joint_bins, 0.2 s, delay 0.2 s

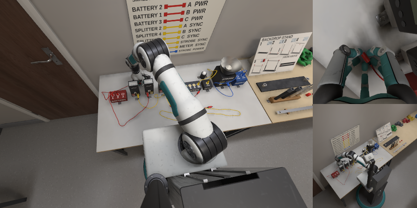R joints -21 66 73 -9 43 -66, 653 200 777, 1 -11 -99, -7 99 -11, 28, tips 0 -23 146, 20 -7 145, 12 18 146, -13 17 145, -20 -6 145. Torso joints 734. Base. Camera 5 177 1659, 44 -7 -90, -17 -99 0

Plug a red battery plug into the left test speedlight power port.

116 144 103 100 163 153 42 128 128 128 128 128 128 128 128 128 128 128 128 128 128 128 128 128 128 128
